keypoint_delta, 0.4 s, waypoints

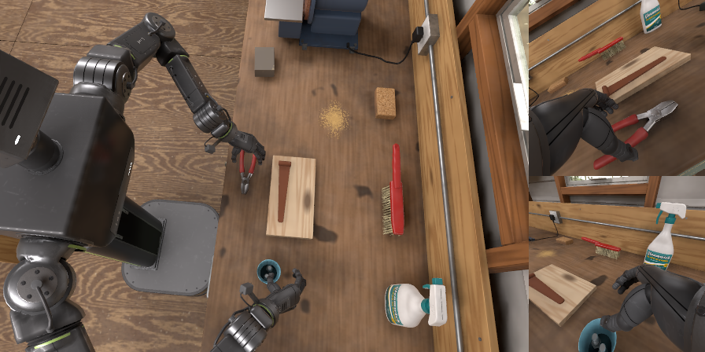R 52 890 54, -4 79 61, 100 0 8, 46, tips 12 10 104, 20 68 105, 5 68 105, -8 34 56, -18 33 50. L -51 982 408, 2 97 -24, -100 3 7, 70, tips 13 2 105, 18 -81 105, 3 -81 105, -10 -82 102, -24 -82 89. Camera 1020, 0 94 34, 100 0 0

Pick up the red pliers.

R499500500496500499505500500t500499500i500500500m500500500r500500499l499500499 L501525500495501501504500498t500500500i500500501m500500500r500500500l500500500
